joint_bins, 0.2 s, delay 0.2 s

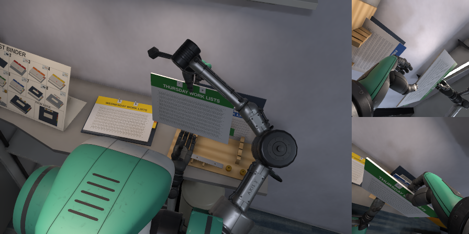R joints 122 27 -82 89 83 -103 61, 490 -74 1301, -8 -10 -99, 99 -10 -7, 0, tips 16 39 124, 21 53 125, 5 52 125, -10 43 56, -22 41 51. L joints 56 4 -108 71 -77 -99 -71, 457 -69 1062, 17 -13 98, -98 -5 17, 42, tips 15 -18 125, 21 -75 125, 4 -75 125, -13 -76 122, -27 -78 109. Torso joints 317. Base. Camera -248 -171 2050, 62 12 -77, 25 -97 5

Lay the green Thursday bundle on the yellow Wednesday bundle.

128 128 128 128 128 128 128 0 128 128 128 128 128 128 128 128 128 128 128 128 128 128 128 132 142 134 149 122 139 127 91 128 123 128 128 131 128 128 131 128 128 132 128 128 130 128 128 128 128 128
